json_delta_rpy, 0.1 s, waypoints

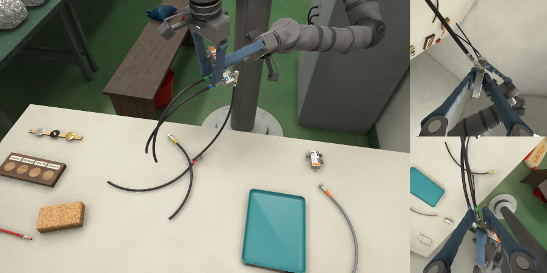R 665 -79 280, -4 4 -100, -65 -76 0, 21. L 626 -59 280, 75 -65 13, 35 56 75, 16. Camera 1228 13 753, -61 -13 -78, -16 99 -4

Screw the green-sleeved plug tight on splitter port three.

{"right": {"position": {"x": 0.6, "y": -0.8, "z": -1.9}, "rotation": {"roll": -0.2, "pitch": 0.5, "yaw": -0.2}}, "left": {"position": {"x": 3.9, "y": 4.7, "z": 5.0}, "rotation": {"roll": -26.0, "pitch": 18.4, "yaw": -8.5}, "grip": 0.00}}
